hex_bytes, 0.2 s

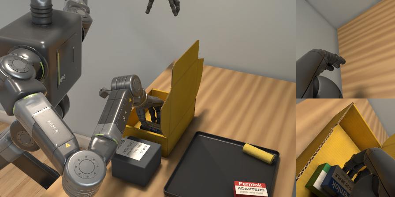R 18 699 1001, 24 97 -11, 42 0 91, 40, tips 16 18 124, 21 73 126, 4 73 125, -13 68 121, -28 70 109. L 60 451 1463, 0 100 0, -98 0 21, 96, tips 15 12 123, 21 -106 124, 4 -106 125, -13 -107 122, -28 -104 102. Base. Camera 753, 0 51 86, 100 -1 0

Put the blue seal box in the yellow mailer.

800800800800800800BD17FE7AE81C7FE82580B7FD81D811800800800800800800800800800800800800000800800800800800800800800800800800800800800800800800800
